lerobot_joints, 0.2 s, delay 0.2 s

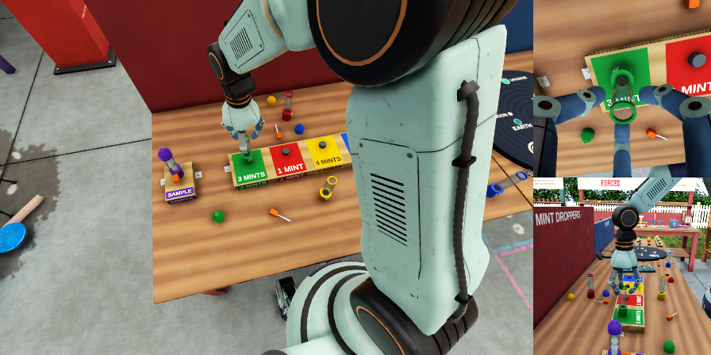R joints -19 23 104 -4 46 153, 447 155 143, 0 -1 -100, -67 -75 1, 39, tips 0 -28 146, 24 14 147, -24 14 147. Torso joints 292. Base. Head -14 62. Camera 34 194 685, 45 -11 -88, -24 -97 0
{"j1.pos": -19.2, "j2.pos": 23.2, "j3.pos": 104.4, "j4.pos": -3.6, "j5.pos": 46.3, "j6.pos": 153.3, "grip.pos": 28, "thumb_x.pos": 0.0, "thumb_y.pos": -27.7, "thumb_z.pos": 146.5, "index_x.pos": 24.1, "index_y.pos": 14.0, "index_z.pos": 146.8, "middle_x.pos": -23.8, "middle_y.pos": 13.9, "middle_z.pos": 146.5, "t1.pos": 291.7, "forward.pos": 0.0, "left.pos": 0.0, "turn_left.pos": 0.0, "pan.pos": -14.0, "tilt.pos": 62.1}

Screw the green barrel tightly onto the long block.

{"j1.pos": -19.1, "j2.pos": 23.2, "j3.pos": 104.3, "j4.pos": -3.5, "j5.pos": 46.4, "j6.pos": 101.1, "grip.pos": 28, "thumb_x.pos": 0.0, "thumb_y.pos": -27.8, "thumb_z.pos": 146.6, "index_x.pos": 24.6, "index_y.pos": 14.4, "index_z.pos": 147.0, "middle_x.pos": -23.9, "middle_y.pos": 13.7, "middle_z.pos": 146.8, "t1.pos": 291.8, "forward.pos": 0.0, "left.pos": 0.0, "turn_left.pos": 0.0, "pan.pos": -13.9, "tilt.pos": 62.1}
